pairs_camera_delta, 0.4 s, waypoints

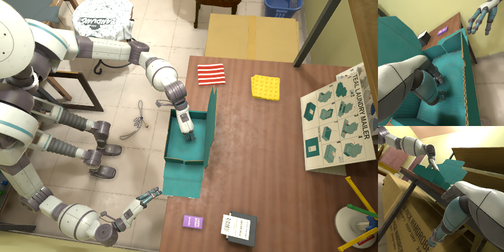R -198 374 1154, 57 -11 82, 53 -71 -46, 119, tips 21 -14 152, 30 130 154, 6 130 154. L -9 34 1194, 13 40 91, -38 -83 41, 24, tips 21 -35 153, 30 -79 154, 6 -80 154. Base. Camera 1881, -3 -42 -91

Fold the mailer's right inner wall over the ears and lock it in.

R: position x=+33 y=+0 z=+11 rotation rx=-0.1 ry=+0.1 rz=+0.5 thumb thumb_x=+0 thumb_y=+1 thumb_z=+0 index index_x=+0 index_y=+1 index_z=-1 middle middle_x=+0 middle_y=+0 middle_z=+0 | L: position x=+0 y=+5 z=+14 rotation rx=+1.0 ry=+0.0 rz=+0.0 grip=+3 thumb thumb_x=+2 thumb_y=+0 thumb_z=+0 index index_x=+0 index_y=-8 index_z=+2 middle middle_x=+0 middle_y=-1 middle_z=+0 | base forward=+0 left=+0 turn_left=+0.0
